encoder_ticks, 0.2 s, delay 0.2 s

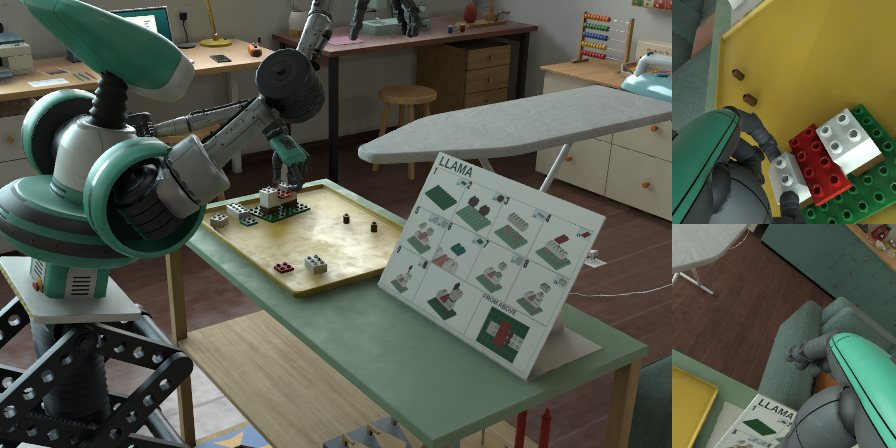R joints 139 17 -67 51 71 -107 35, 598 -132 1265, 0 1 -100, 100 -9 0, 96, tips 15 -12 123, 21 106 124, 4 106 125, -13 107 122, -28 104 102. L joints 79 46 -53 66 99 -83 -66, 616 271 811, 0 2 -100, -20 98 2, 16, tips 18 -26 106, 18 -68 107, 7 -45 62, -10 -43 56, -22 -42 51. Torso joints 147. Base. Camera -352 -1435 1536, 50 77 -38, 84 -54 0
3628,2238,1290,2627,2853,826,2447,96,15,-12,123,21,106,124,4,106,125,-13,107,122,-28,104,102,2942,2576,1449,2803,3175,1103,1298,16,18,-26,106,18,-68,107,7,-45,62,-10,-43,56,-22,-42,51,147,0,0,2048

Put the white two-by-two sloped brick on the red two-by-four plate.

3631,2237,1291,2626,2853,825,2446,96,15,-12,123,21,106,124,4,106,125,-13,107,122,-28,104,102,2946,2579,1450,2810,3173,1094,1307,1,20,-50,95,22,-47,96,7,-45,62,-11,-42,56,-22,-42,51,147,0,0,2048
